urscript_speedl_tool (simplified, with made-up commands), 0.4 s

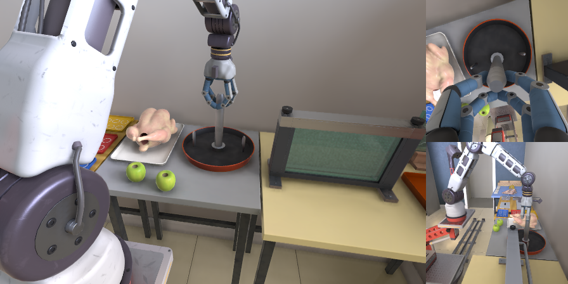R 27 323 726, 0 100 1, 93 1 -37, 22, tips 19 -19 145, 18 19 145, -18 5 141, -18 -4 140. Base. Camera 520, 1 55 84, 100 -3 0

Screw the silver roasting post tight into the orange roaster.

speedl(in_tool([0.013, -0.032, -0.002, -0.02, 0.00, 2.08]), a=5)
rq_move(239)
set_thumb([0.000, 0.000, 0.000])
set_index([0.000, 0.000, 0.000])
set_middle([0.000, 0.000, 0.000])
set_ring([0.000, 0.000, 0.000])
set_base([0.000, 0.000, 0.000])
